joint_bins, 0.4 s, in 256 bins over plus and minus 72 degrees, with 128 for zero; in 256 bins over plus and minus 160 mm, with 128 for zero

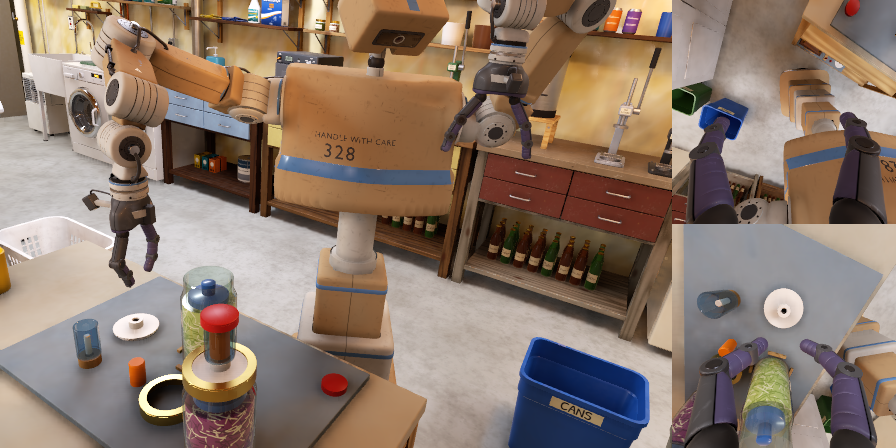R joints 124 47 -135 95 -69 22 -35, 396 -407 985, -3 2 -100, -98 22 3, 37, tips 0 -27 146, 0 27 147. L joints 161 23 -115 109 -77 62 -101, 282 200 1240, 0 0 -100, 0 -100 0, 126, tips 0 75 146, 0 -74 147. Torso joints 533. Base. Camera 1148 -76 1429, -92 2 -39, -2 100 9

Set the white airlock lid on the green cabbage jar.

109 138 141 128 129 111 117 76 128 128 128 128 128 128 128 128 128 128 128 128 128 255 128 128 128 128 128 128 128 128 128 128
